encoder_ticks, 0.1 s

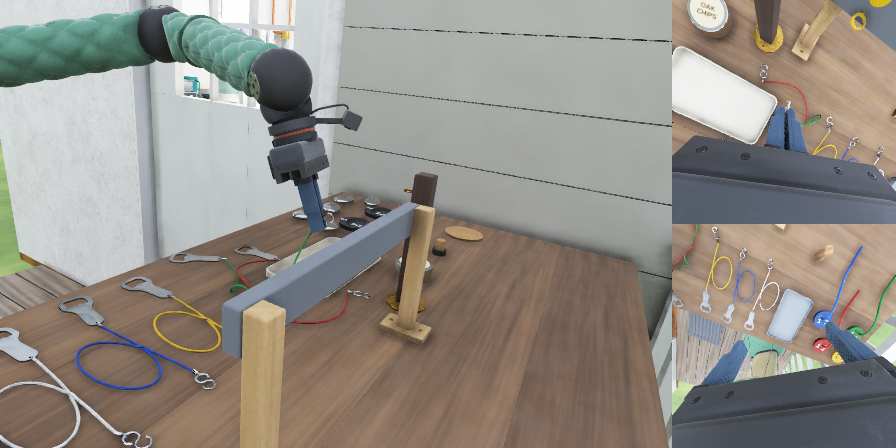R joints 150 64 -125 115 -60 99 -134, 592 -389 353, 0 0 -100, 0 -100 0, 110. L joints 106 18 -105 85 94 -65 46, 896 -92 130, 30 -18 -94, -38 -93 5, 3. Torso joints 557. Camera 827 -702 348, 15 93 -33, 99 -13 9
3753,2775,628,3356,1364,3174,520,110,3258,2253,856,3015,3116,1307,2569,3,557

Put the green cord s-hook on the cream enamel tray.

3753,2776,628,3356,1364,3175,520,110,3246,2243,850,2945,3184,1231,2529,0,557
